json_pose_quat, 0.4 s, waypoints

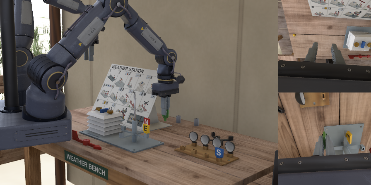R 535 -211 141, 0 0 -100, -97 -26 0, 5. L 402 300 315, 0 0 -100, 21 -98 0, 34. Base. Camera -310 -1598 533, 45 87 -19, 89 -46 0
{"right": {"position": [0.535, -0.211, 0.141], "rotation": [0.000, -0.794, 0.607, -0.001], "gripper": 0.005}, "left": {"position": [0.402, 0.300, 0.315], "rotation": [0.000, -0.994, -0.105, -0.001], "gripper": 0.034}, "base": [0.000, 0.000, 0.000]}

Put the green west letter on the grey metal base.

{"right": {"position": [0.430, -0.079, 0.159], "rotation": [0.001, -0.795, 0.607, 0.001], "gripper": 0.000}}
